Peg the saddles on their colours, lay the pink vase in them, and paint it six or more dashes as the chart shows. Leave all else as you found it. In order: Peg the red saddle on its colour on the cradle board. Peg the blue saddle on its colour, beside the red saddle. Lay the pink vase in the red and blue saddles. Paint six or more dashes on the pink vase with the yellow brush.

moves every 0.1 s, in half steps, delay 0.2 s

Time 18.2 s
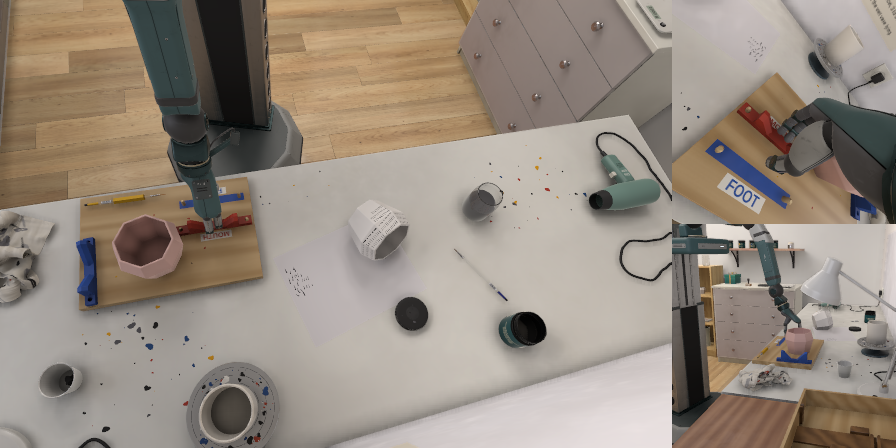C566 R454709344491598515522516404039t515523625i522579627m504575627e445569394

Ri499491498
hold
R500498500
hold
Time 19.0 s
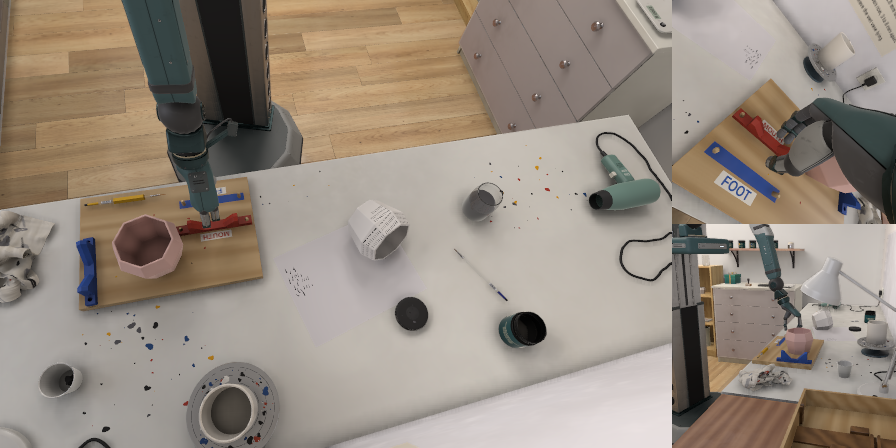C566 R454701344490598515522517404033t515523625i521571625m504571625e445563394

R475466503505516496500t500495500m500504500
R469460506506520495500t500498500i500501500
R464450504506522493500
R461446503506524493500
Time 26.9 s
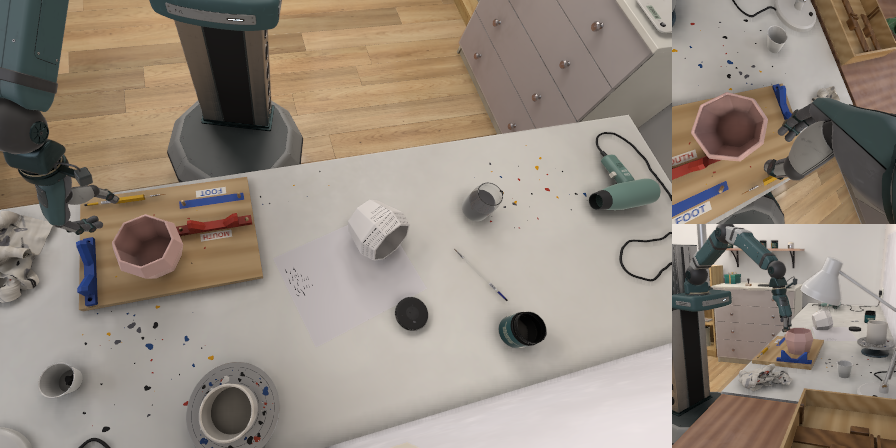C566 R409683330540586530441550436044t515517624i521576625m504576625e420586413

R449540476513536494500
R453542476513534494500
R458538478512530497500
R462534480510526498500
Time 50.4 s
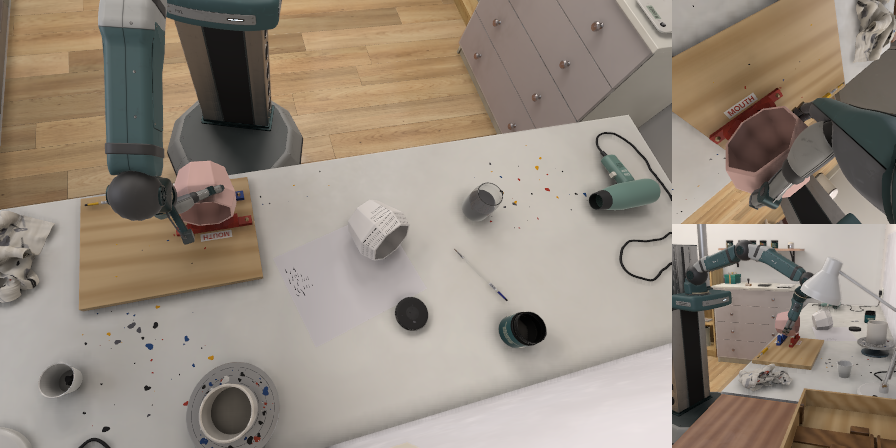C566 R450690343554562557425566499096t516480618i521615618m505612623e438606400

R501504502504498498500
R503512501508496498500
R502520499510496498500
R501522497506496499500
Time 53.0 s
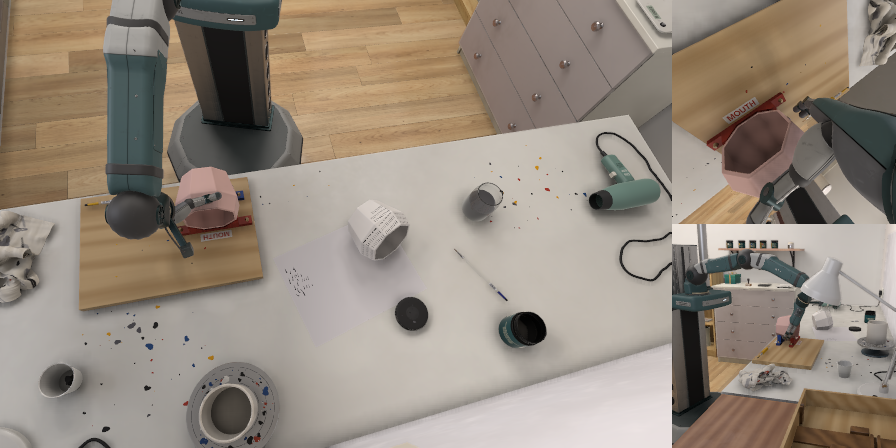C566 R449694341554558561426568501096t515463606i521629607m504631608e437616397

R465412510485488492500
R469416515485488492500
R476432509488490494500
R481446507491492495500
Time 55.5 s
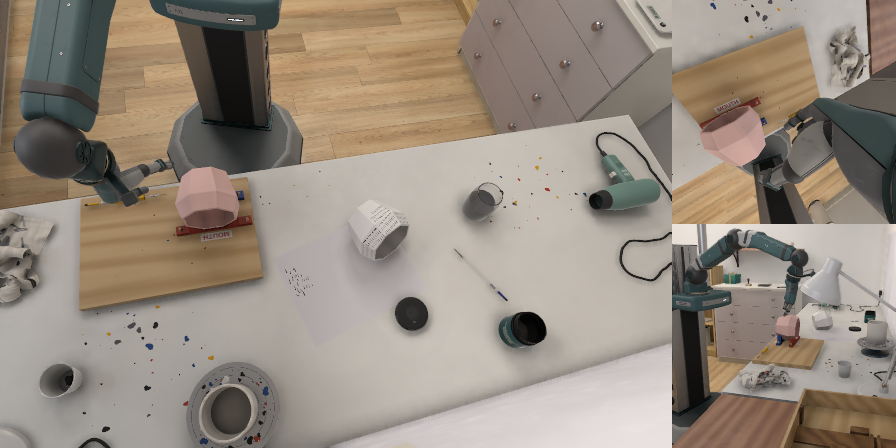C566 R435668341552563557435573479052t515502624i515595626m506544574e430593407

R477532511473470495500t501511491i501490489
R477534511474468497500t501511497i501490495
R477532511473470499500t500506499i501491499
R477532511474470501500t500502500i501495500
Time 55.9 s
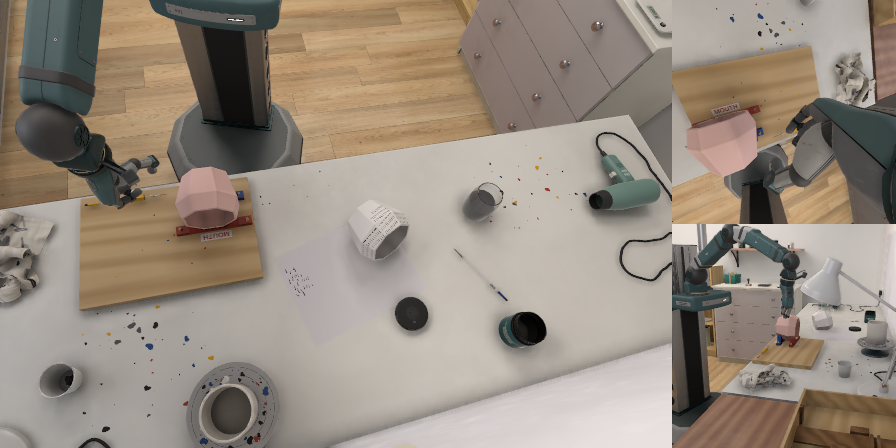C566 R430674343544571555445570455028t517517607i516577609m506544574e428585412

R477532511475470503500i501497500
R477534511476468505500i500499500
R477532511474468506500t501503500
R475532512475470508500t500502499i500496499
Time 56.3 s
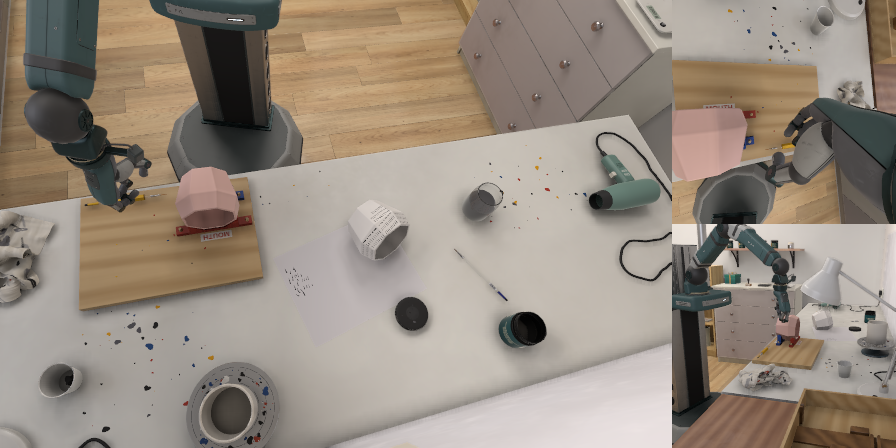C566 R425680345534579551456561435018t517523607i517569608m506544574e427580417

R475532512476470509500t500503500i500499500
R475534512477470511500t500503499i501496499m500500499
R477532511477470513500t500501500i500502500m500500501
R476532514476470516500m500500501
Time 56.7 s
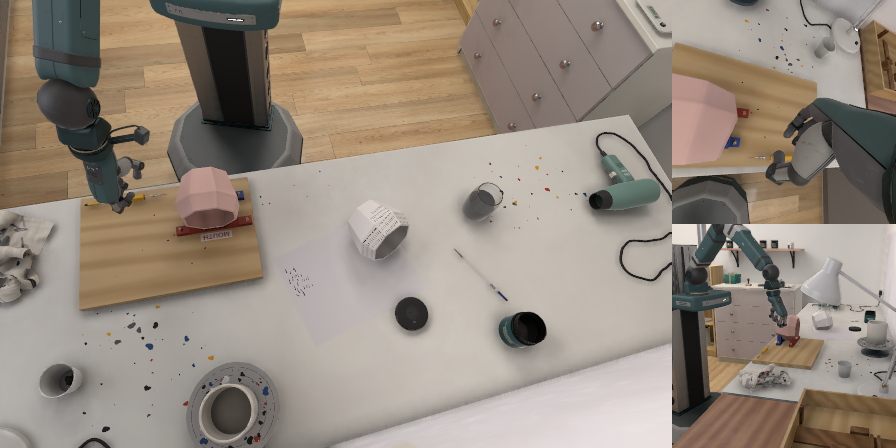C566 R419689347517590541472544415014t517525606i517566607m506544574e426576421

R475532512477470517500
R477532511477472517500
R477532511478472519500
R477532511479472521500
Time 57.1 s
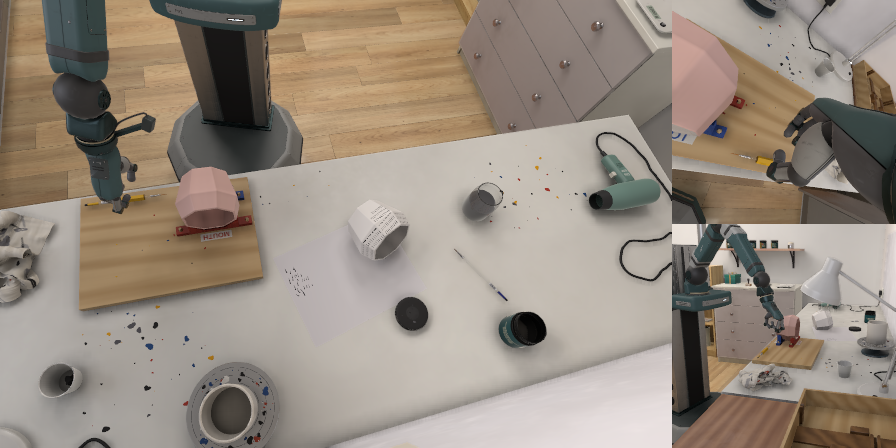C566 R413696348500596527488527404014t517527606i517568607m506544575e424574423

R476532514480474523500
R477532513480474523500
R479530512483476524500
R480528509486480522500
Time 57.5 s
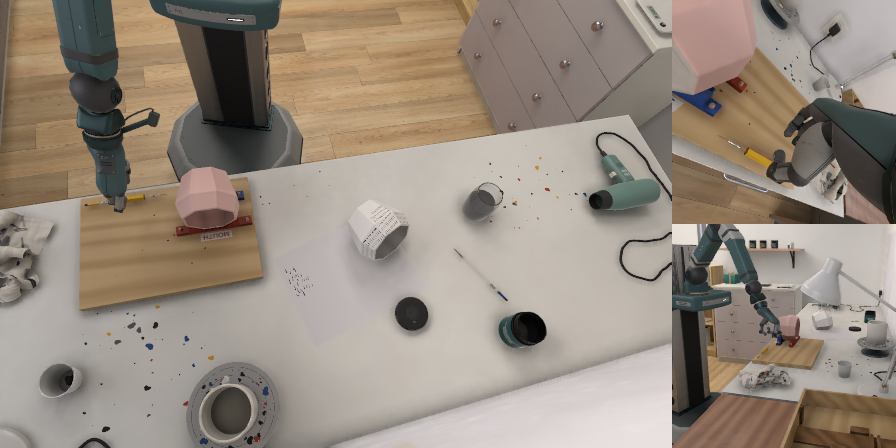C566 R408702350482598511505512401014t517527606i517568607m506544575e423575423

R482522509489484519500
R486516507490488516500
R492512506492492511500
hold
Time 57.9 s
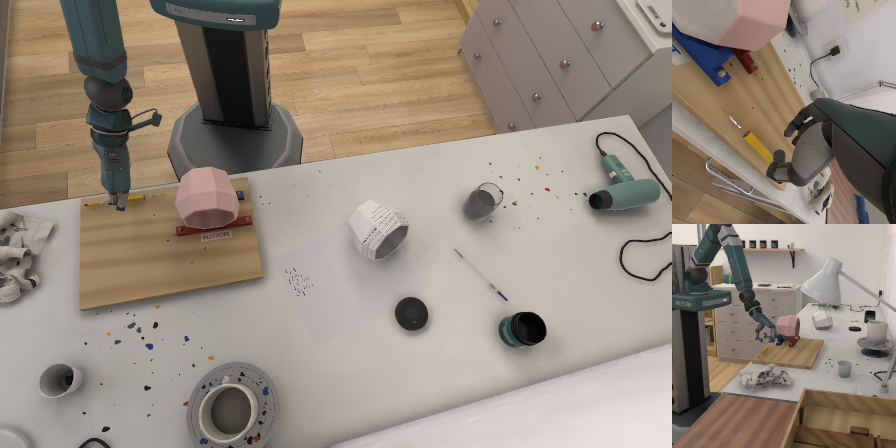C566 R403708351467594496518502402014t517527606i517568607m506544575e421578420

hold
hold
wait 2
R499514498
R499528498
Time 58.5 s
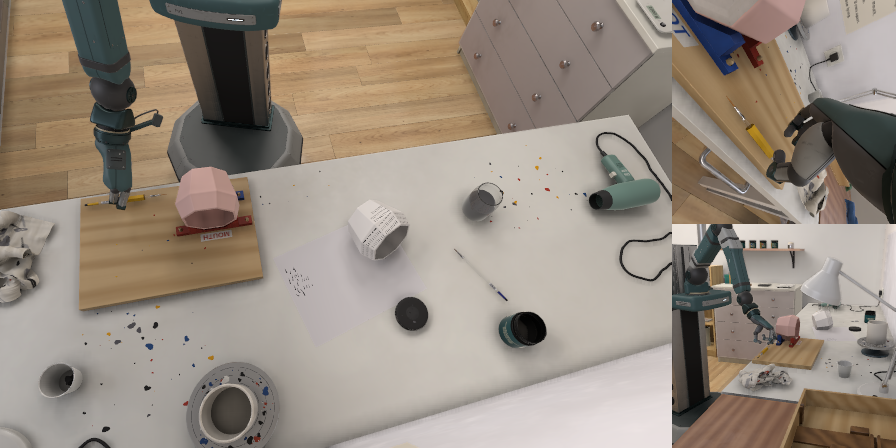C566 R402709352463593492522500402014t517527606i517568607m506544575e420579419

R501536497
R502534499
R500530500
R500528500
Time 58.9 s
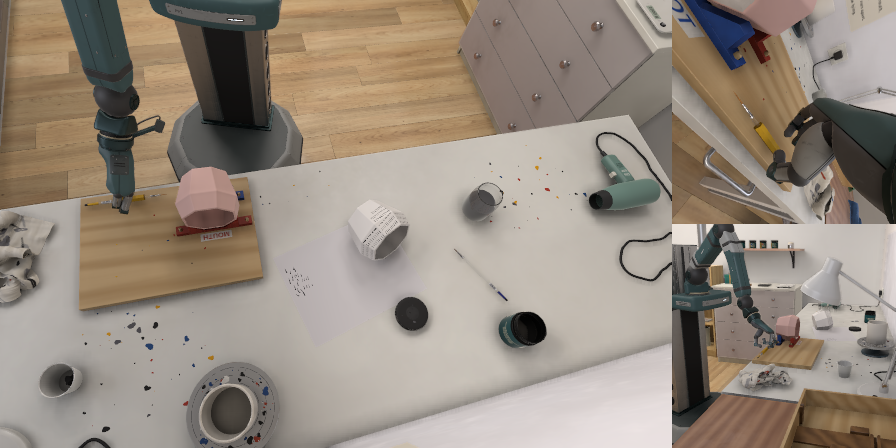C566 R402714351463593492522500402014t517527606i517568607m506544575e420582416

R500518500
hold
Ri500500501
hold
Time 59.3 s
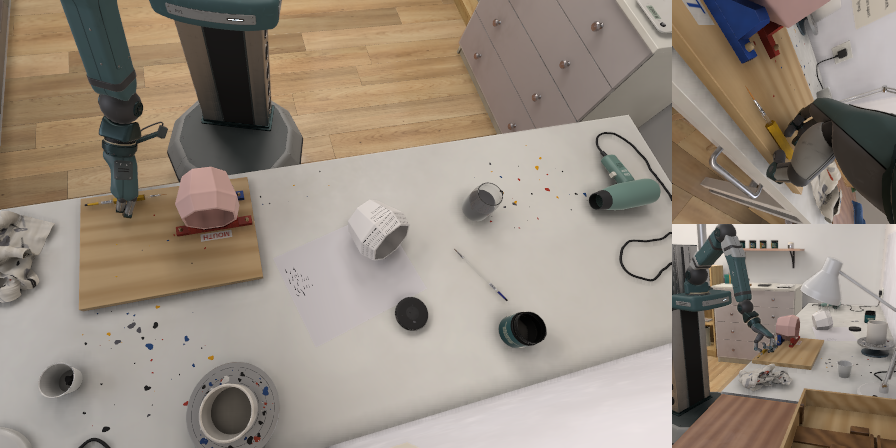C566 R402719351463593492522500402014t517527606i517568607m506544575e419586413

Rt500505500i500496501
hold
Ri501495500
Rt501502500i501495500
Ri501495500
Rt500501500i500495500
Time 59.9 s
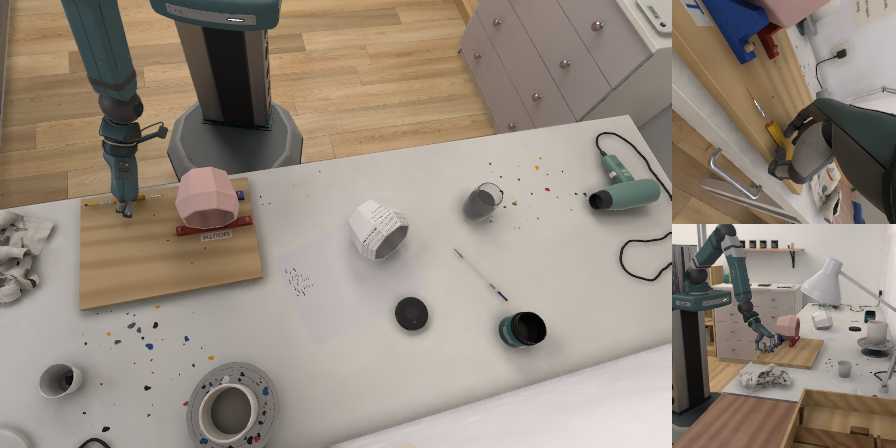C566 R402719351463593491522499402009t517531606i517566608m506544575e419586413

Rt499496500i500495500
Rt500496500i501495500
Rt500497500i501495500
Ri500495500
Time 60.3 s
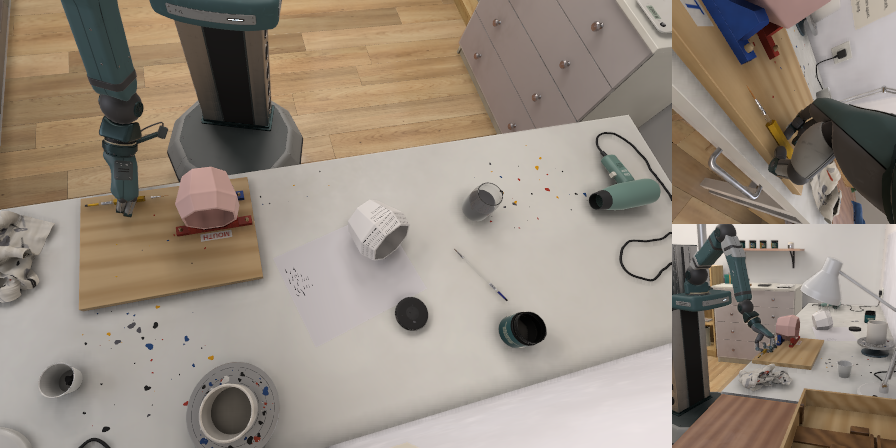C566 R402719351463593491522499402006t517531606i518562608m506544575e419586413

Ri500495500
Ri500495500
hold
Ri501495500
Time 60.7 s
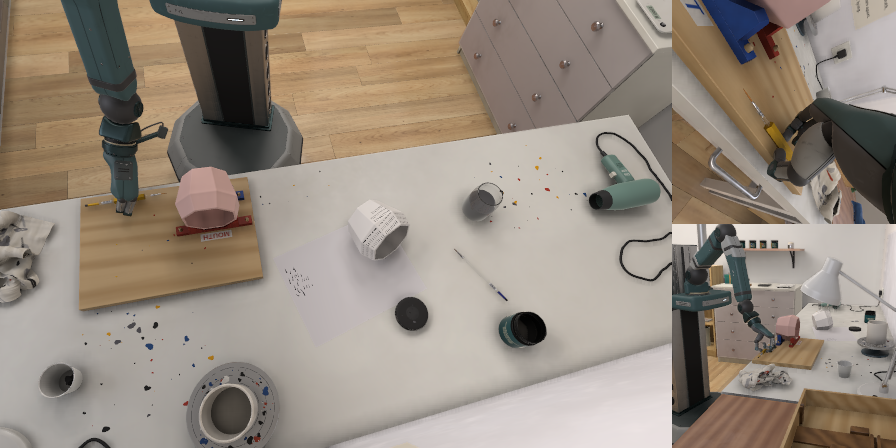C566 R402719351463593491522499402007t517528606i518557608m506544575e419586413

Rt500502499i500499499m500500499
Rt500504498i500497498m500500498
Rt501506498i501496497m500500497
Ri501495498m500500497
R499502503502500499500i501494498m500500497
R498502501501508493500m500500497
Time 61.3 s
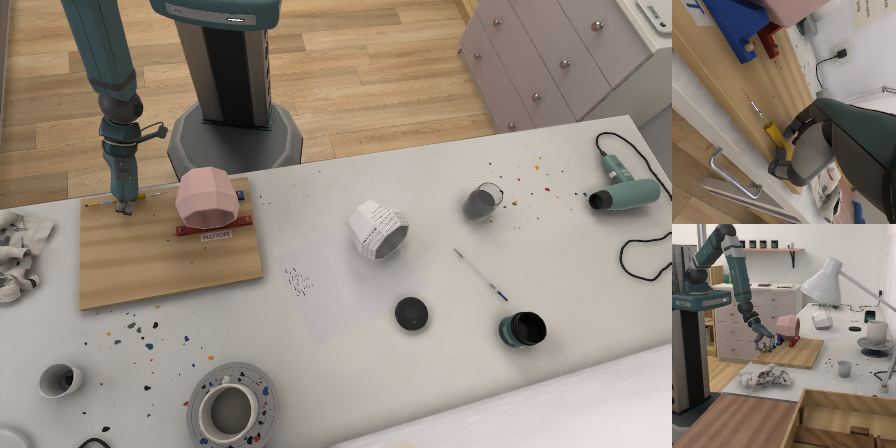C566 R402719351463593491522499402004t518531606i519556607m506544573e419586413

R498504501502516486500m500500497
R498504501502522481500m500500497
R498504501503526479500
R498504501501530475500m500500497
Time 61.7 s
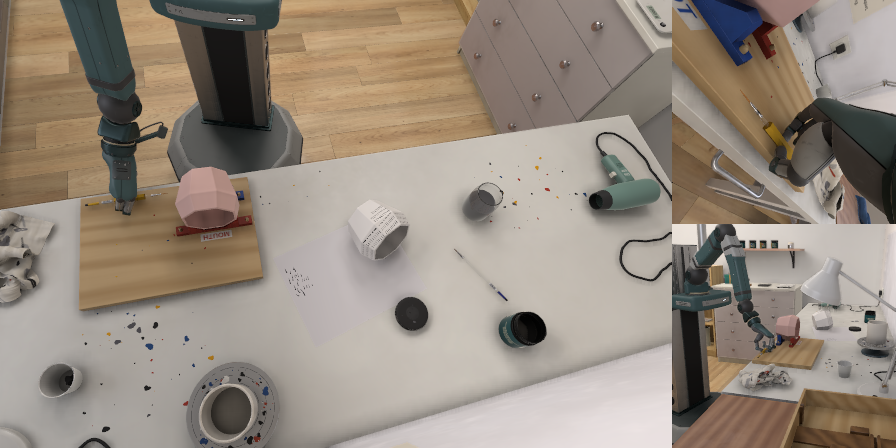C566 R402719351467594494516499401003t518532606i519556608m506544569e419586413

R496504502500532476500
R496504502500532476500m500500497
R496504502498532477500
R496504502497528479500
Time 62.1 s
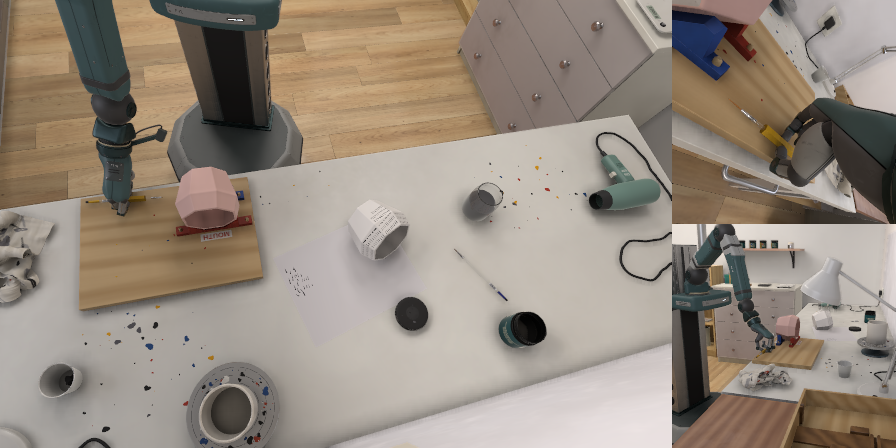C566 R403719352482598500497499400003t517532606i519557608m507544566e418586414

R497502504497524484500m500501498
R497488504
R499470503
R500450504498498501500t500501499
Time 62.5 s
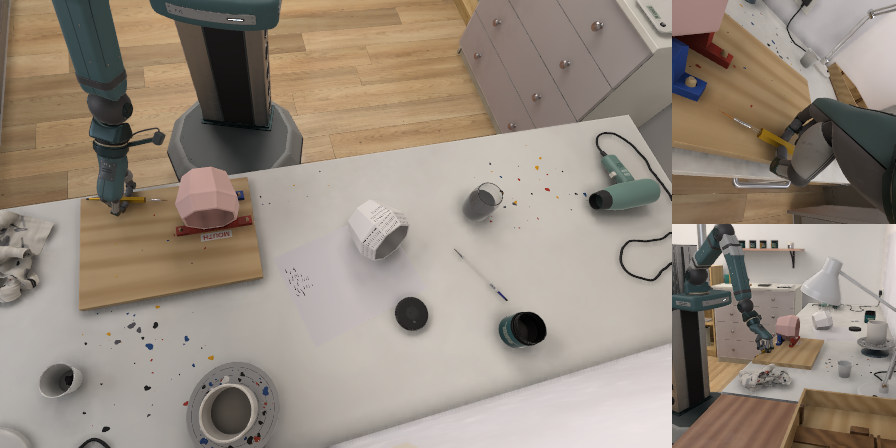C566 R403719352496600500478499403003t517533606i518557608m507544563e417586414

R501436506495496504500t499499499i501496497m500500501
R501422511494490510500t499499500i501496498m500500502
R502412514491488513500m500499503
R503406516490486516500m500499503
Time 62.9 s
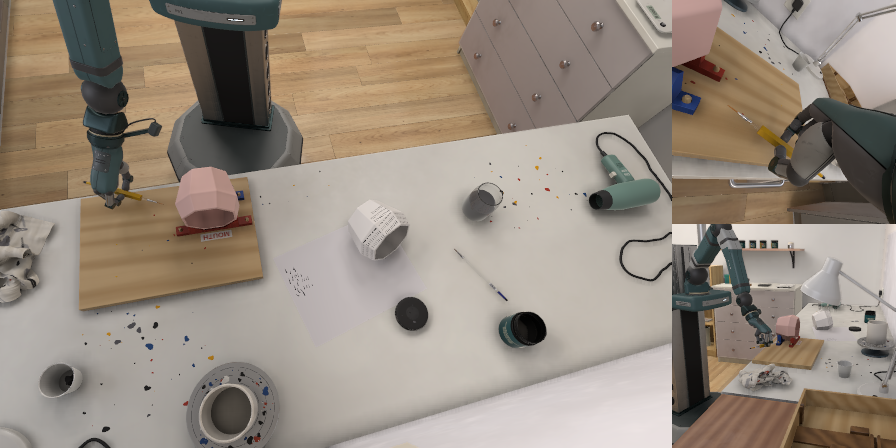C566 R403712352497600499477499403003t518532606i519556608m507545562e418579419

R503408516490486516500
R502416514492488515500t499502499i500497498
R503430512493490512500t500503498m500501499
R502446510494492510500t500502499
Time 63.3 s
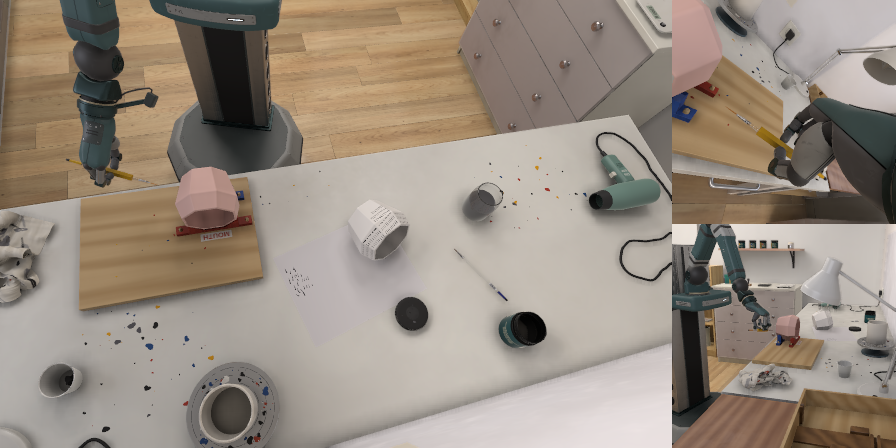C566 R403692355486599491487489401004t518531607i519555608m507544566e422567433

R501458506496494506500t500500499i501497498
R500476504m500500501
hold
R500500500500500500500
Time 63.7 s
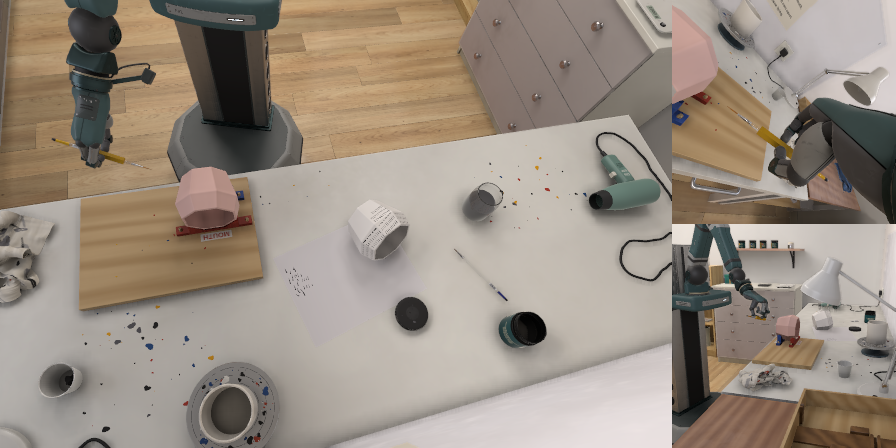C566 R403679357480597485494483402004t518531607i519555608m507545565e425561443

hold
Ri500498499m499498500
Rm499499502
hold
Rm500500502
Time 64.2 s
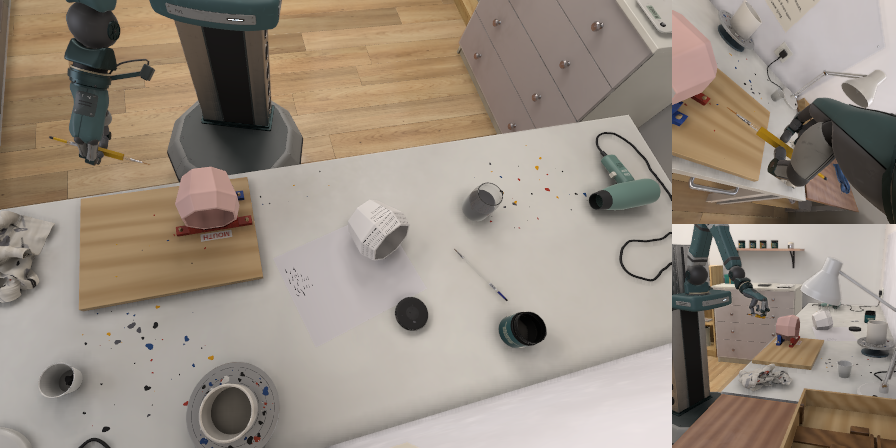C566 R403678358480597485494483402004t518531606i519555608m506544566e426560444

Rm500499502
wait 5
B500500501
B500500506
B500500513
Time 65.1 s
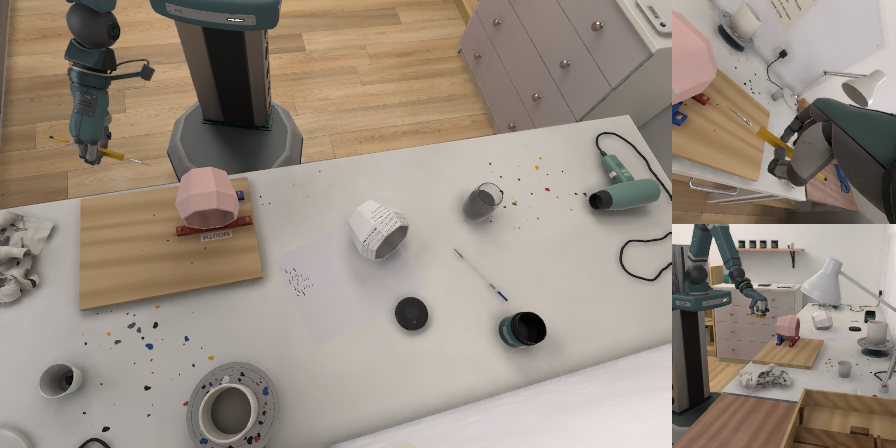C566 R403678357480597485494483402003t518531606i519555608m506542569e426560444

B500500521
R502500499 B500500527
B500500534
B500500540
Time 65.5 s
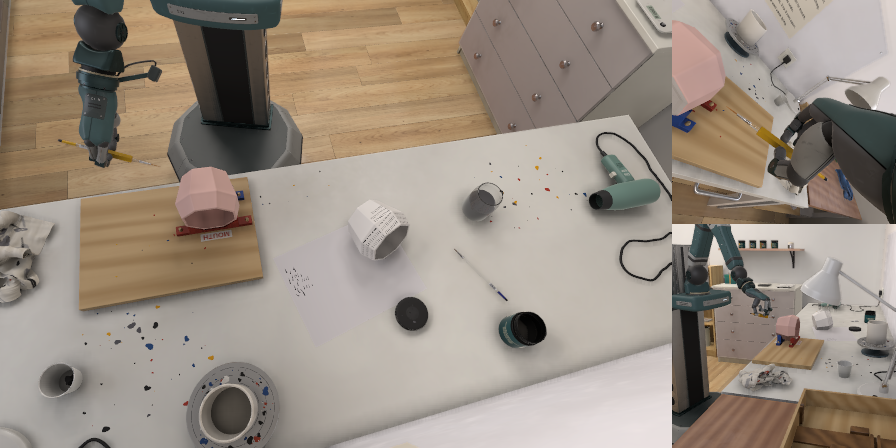C566 R409678356480597484498483401003t518531606i519555608m506542569e427560444

B500500547
B500500552
B500500558
R502500499 B500500563
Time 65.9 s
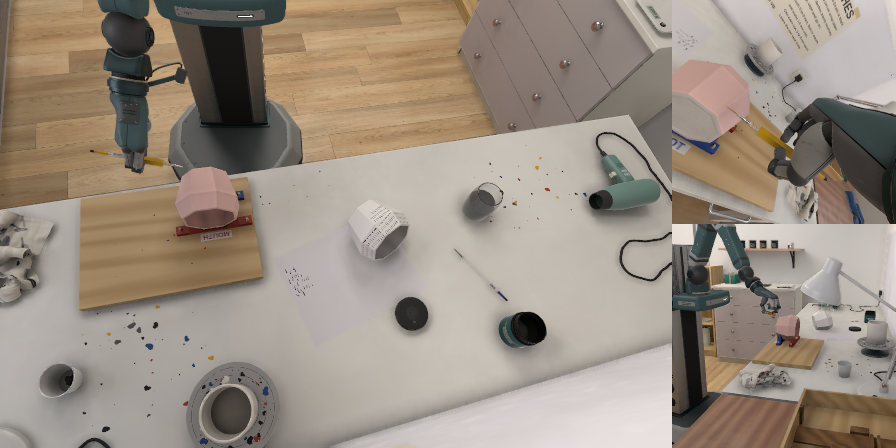C566 R426678354483597482510483402003t518531606i519555608m506542569e433560443

B500500568
B500500572
B500500576
B500500580
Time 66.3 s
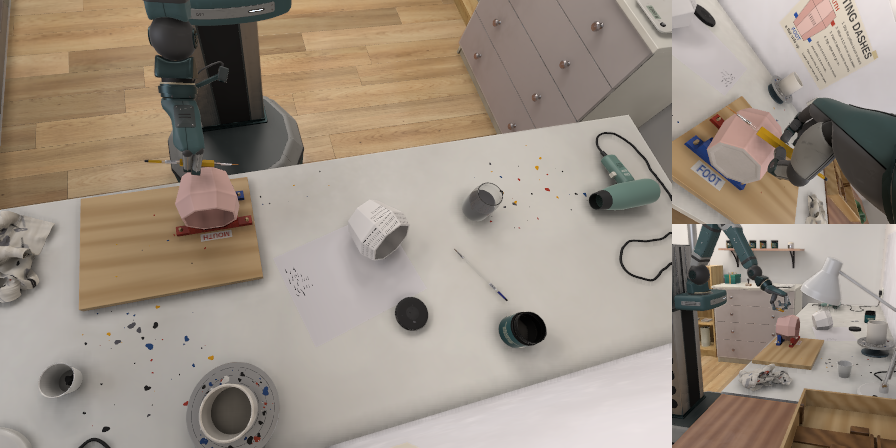C566 R448678354486597479526483405003t518531606i519555608m506542569e442561444

B500500583
R501500502 B500500585
B500500587
B500500589
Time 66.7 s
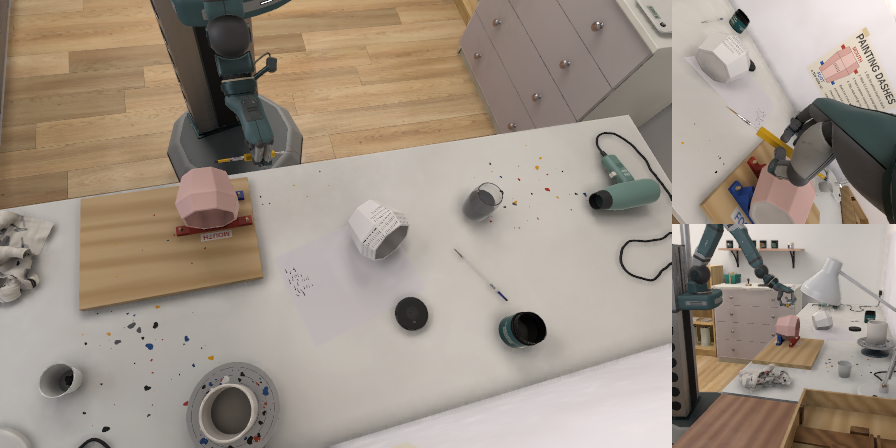C566 R483678362491597476549483414003t518531606i519555608m506542569e453561446

B500500590
B500500590
B500500590
B500500589
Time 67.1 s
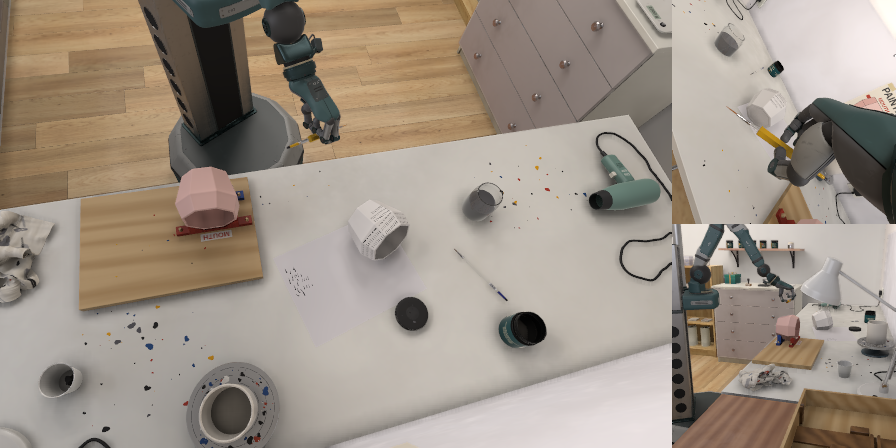C566 R515678378498597475569483430003t518531606i519555608m506542569e465560452

B500500588
B500500585
B500500584
B500500580
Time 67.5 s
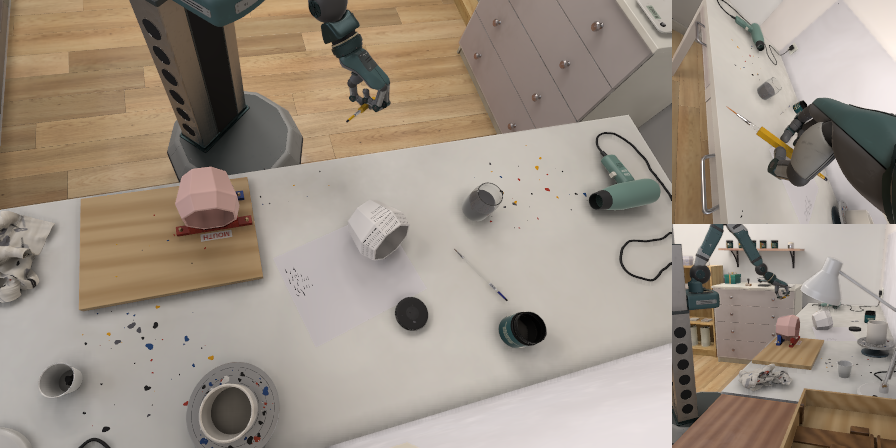C566 R542678402504597475584483449003t518531606i519555608m506542569e474560461

B500500577
B500500572
B500500567
B500500563
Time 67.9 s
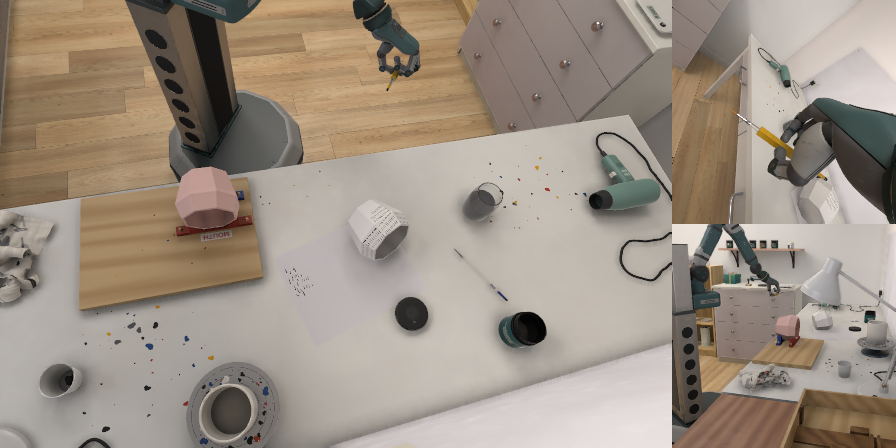C566 R558678425509597476593483467003t518531606i519555608m506542569e481560470

B500500559
B500500553
B500500546
R499500498 B500500540
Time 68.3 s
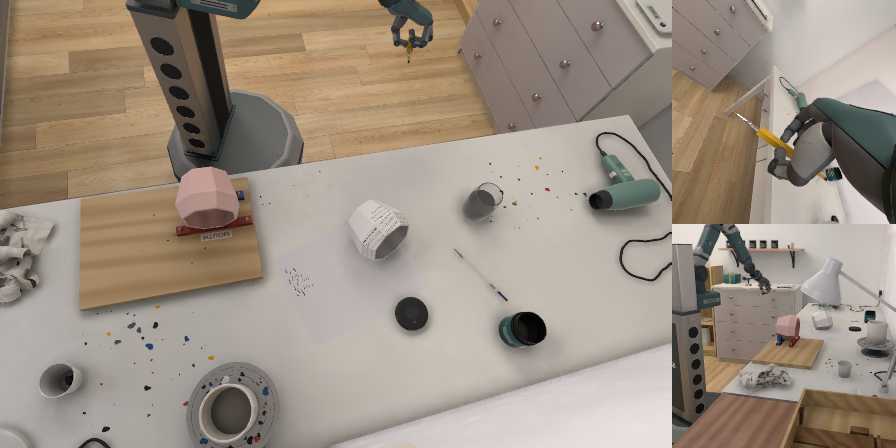C566 R570678451514597479598483487003t518531606i519555608m506542569e485560479

B500500534
B500500527
B500500520
B500500513
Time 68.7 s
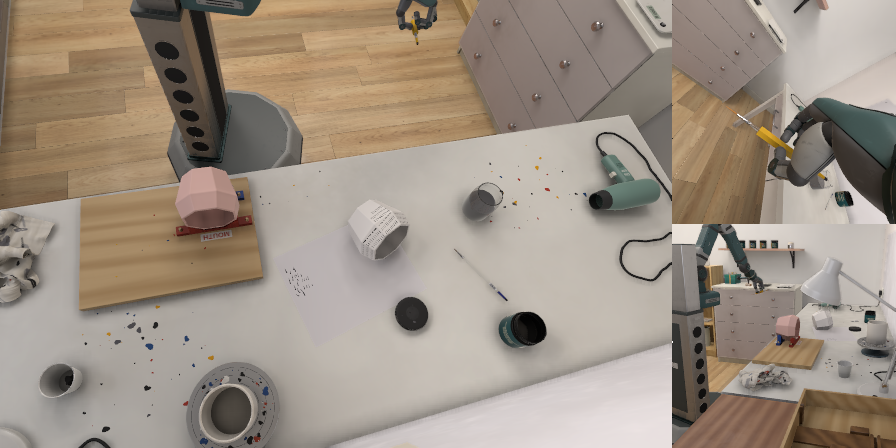C566 R573678465516597480599483497003t518531606i519555608m506542569e486560485

R501498497
B504500496
R500500500 B512500485
B523499471
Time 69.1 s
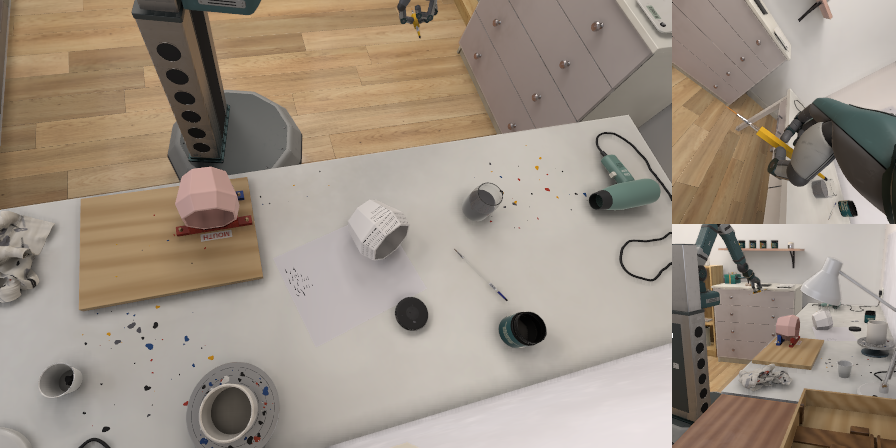C566 R574678470516597481599483501003t518531606i519555608m506542569e486560487

R504502498 B534499457
B543498446
B550497437
R501502497 B556496429
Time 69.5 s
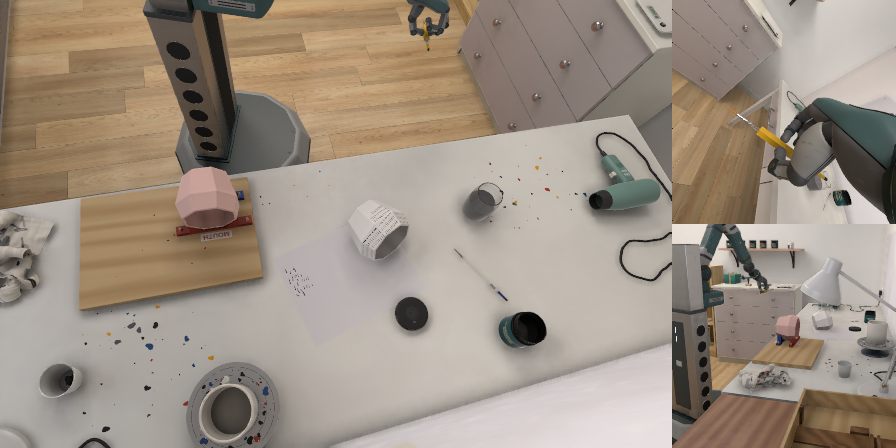C566 R582678457515597479598483492003t518531606i519555608m506542569e494560483

B561496425
B564495422
B564495420
B563495421
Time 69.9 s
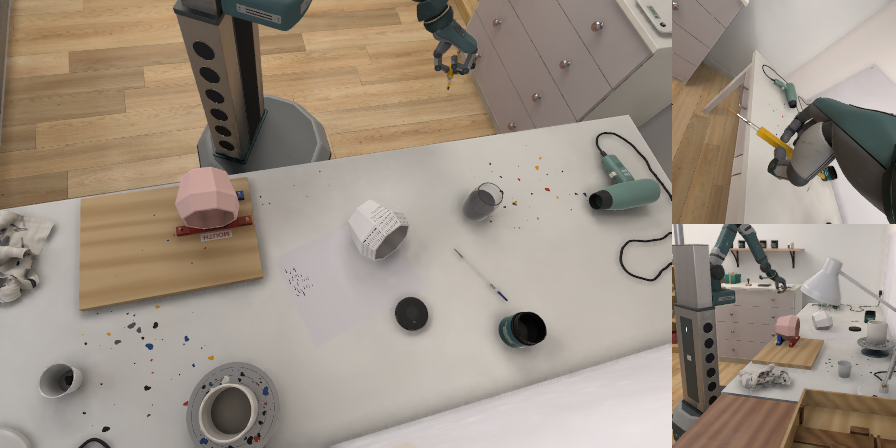C566 R595678426510597476594483472003t518531606i519555608m506542569e513561470

B560496427
B555496433
B548497441
R498498501 B540498450
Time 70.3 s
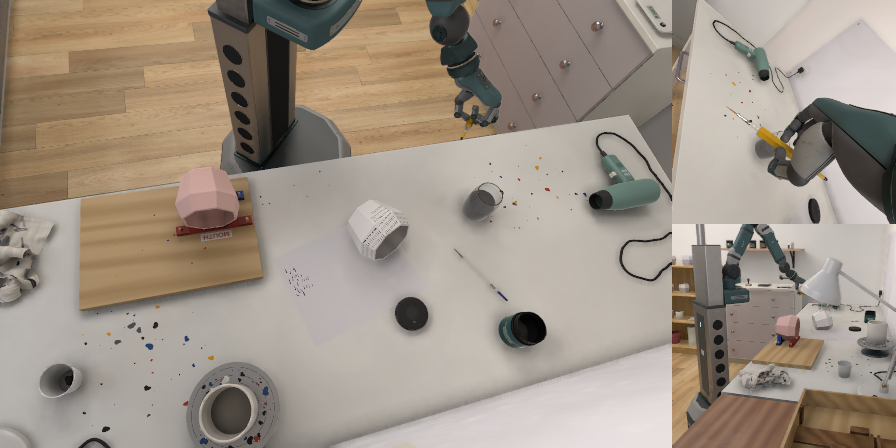C566 R601678389504597475586483451003t518531606i519555608m506542569e531561450

B530498463
R499498503 B520499474
B510499488
R499498503
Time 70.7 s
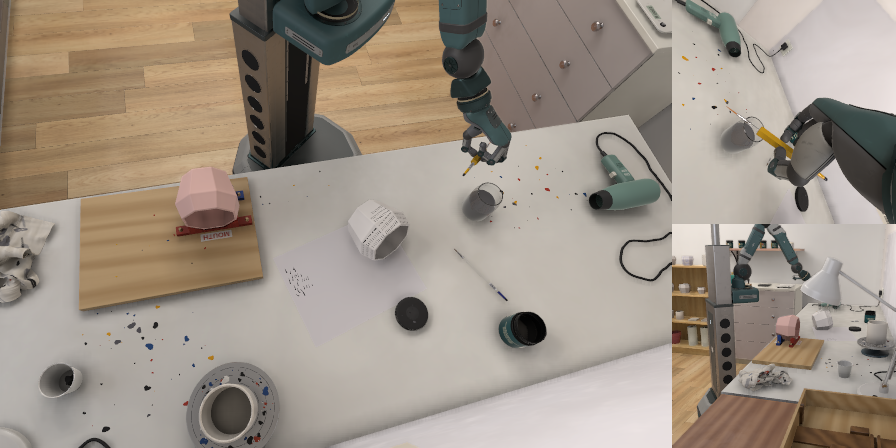C566 R601678367501597475578484440003t518531606i519555608m506542569e541560436

hold
hold
hold
R500500500
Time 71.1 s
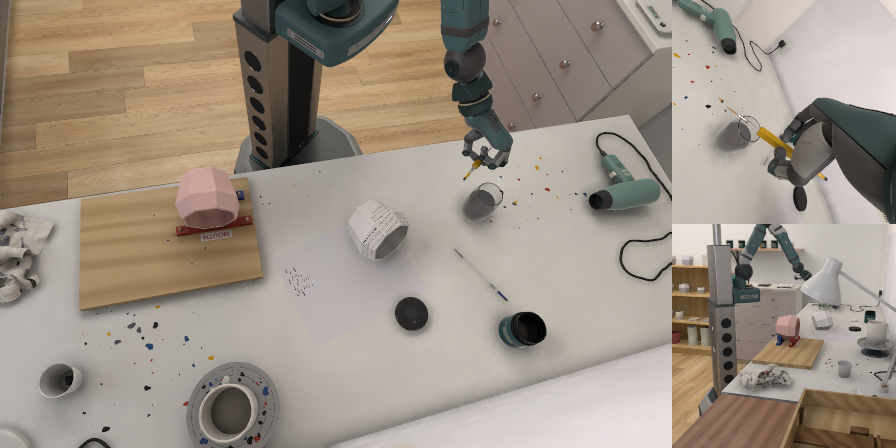C566 R601678366501597475578483440003t518531606i519555608m506542569e542561433

hold
hold
hold
R505498482496498502500
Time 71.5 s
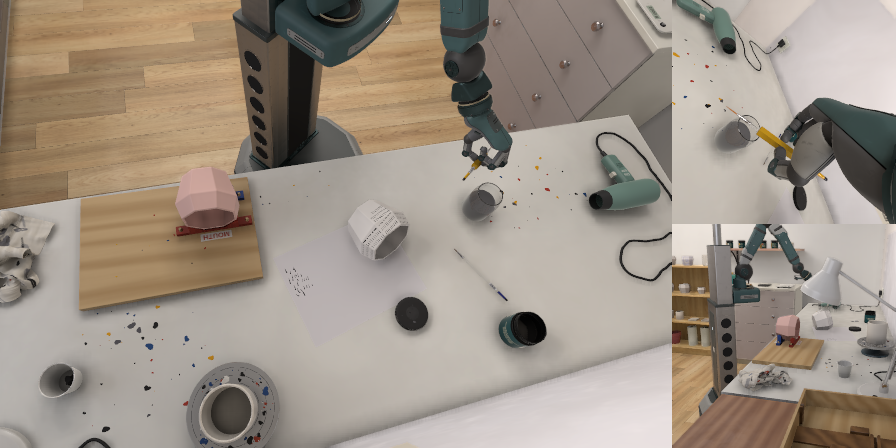C566 R601678366501597475578483439003t518531606i519555608m506542569e542560433

R511494462490496502500
R516492439485494505500
R518490427481492507500
R522488412477490508500
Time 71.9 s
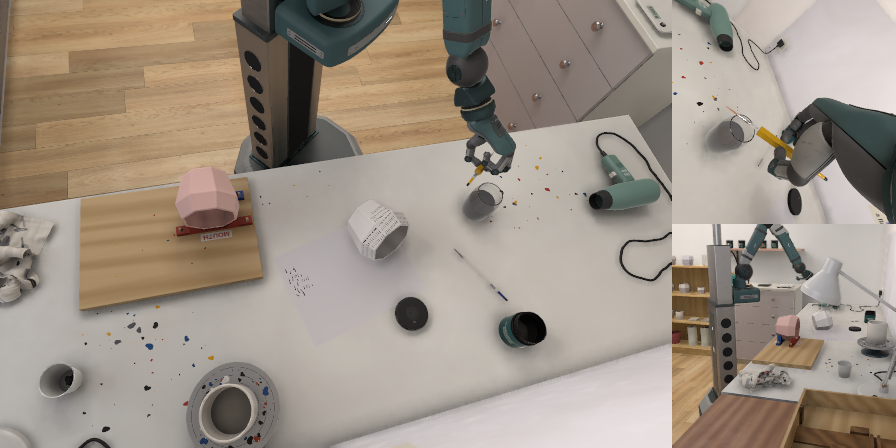C566 R602678362500596472579482441003t518531606i519555608m506542569e543561432

R527486399474488510500
R528484391472488511500
R527484390472488511500
R527486390470490512500
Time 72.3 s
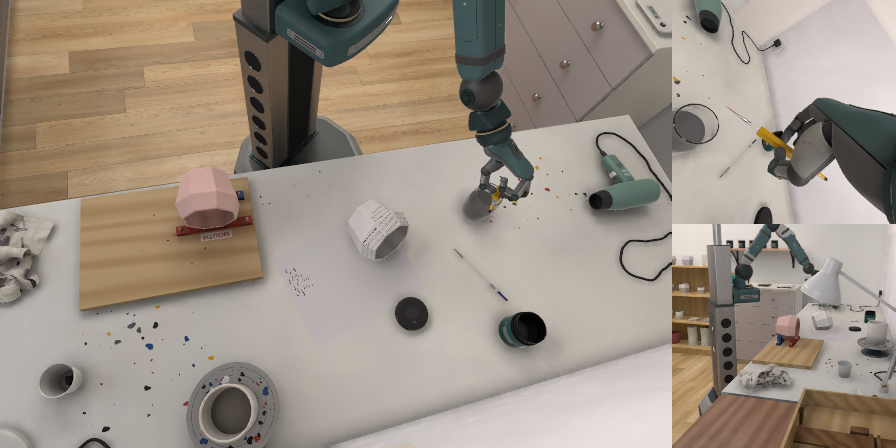C566 R608675341497589455584478451003t518531606i519555608m506542569e547566424

R528490391470490512500
R528494391469490515500
R527498390469490515500
R527502390467490515500
